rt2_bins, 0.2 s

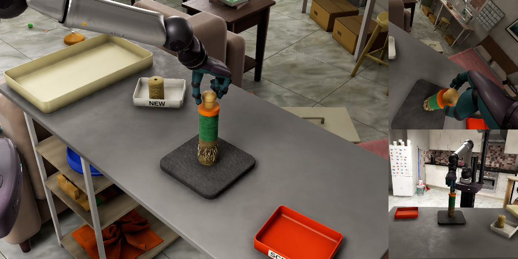R 644 122 241, -2 0 -100, 92 38 -2, 46, tips 15 16 124, 23 77 125, 6 76 125, -10 40 62, -21 39 57. Base. Camera 371 -842 889, 19 78 -60, 97 -24 0

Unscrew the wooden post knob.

0 128 128 128 128 128 59 134 128 129 128 128 128 128 128 128 128 128 129 128 128 128 129 128 128 128
